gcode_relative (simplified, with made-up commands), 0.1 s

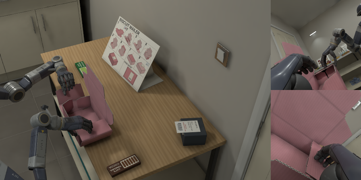R 540 -113 907, 30 1 -96, 96 -3 29, 57, tips 16 15 124, 21 86 125, 4 87 125, -13 80 122, -28 82 109. L 558 187 922, -9 -81 -58, -5 58 -81, 70, tips 15 -4 124, 21 -89 125, 4 -89 125, -12 -90 121, -27 -90 109. Base. Camera 299 -1198 2092, 33 68 -65, 90 -44 0

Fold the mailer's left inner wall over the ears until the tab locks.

T1 G91 G1 X0.0 Y0.0 Z0.0 A0.0 B0.0 C0.0 S41.6
T2 G91 G1 X0.0 Y0.0 Z0.0 A0.0 B0.0 C0.0 S70.2
